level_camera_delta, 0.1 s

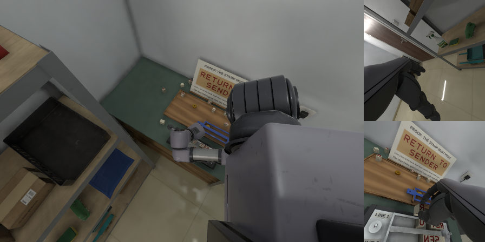R 64 850 303, 2 100 4, 76 -4 65, 4, tips 14 34 124, 22 62 125, 5 45 63, -12 42 56, -28 40 51. L -149 819 -325, -3 94 -34, 96 13 26, 96, tips 15 12 123, 26 -105 124, 5 -106 125, -16 -106 122, -40 -102 103. Base. Head -83 66. Camera 1751, 0 91 41, 100 0 0

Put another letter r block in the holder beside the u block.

R495505481500498500496t503512497i499488496m500500500r500500500l500499500 L500500501500500500500t500500500r500500500 B500500500
